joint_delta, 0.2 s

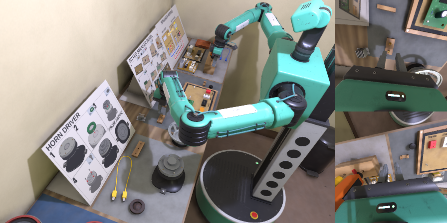R joints 111 71 -114 134 -88 82 63, 405 -310 129, 0 0 -100, 2 100 0, 19. L joints 89 40 -98 103 87 -81 -27, 575 172 66, 1 0 -100, -100 2 -1, 27. Torso joints 560. Base. Camera 371 1125 950, 14 -73 -67, -95 -29 12

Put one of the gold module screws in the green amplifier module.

L492505497488491508485500 B500500500
